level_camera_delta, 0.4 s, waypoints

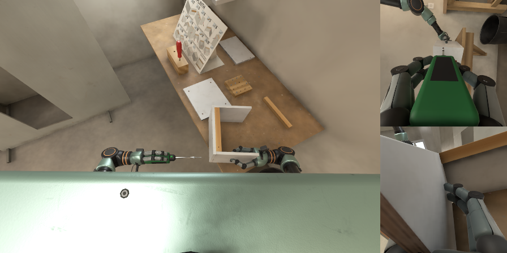R 194 706 177, -100 0 -2, -2 22 98, 6, tips 0 -13 145, 12 7 145, -12 12 146. L -108 685 167, 100 1 -1, -1 100 0, 35, tips 0 26 145, 12 -26 146, -12 -26 146. Base. Camera 786, 0 91 42, 100 0 0

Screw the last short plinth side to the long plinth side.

R500502500498500500494t500534479i500479488m500472485 L500500500500500500485t500458477i500532488m500537481 B500500500
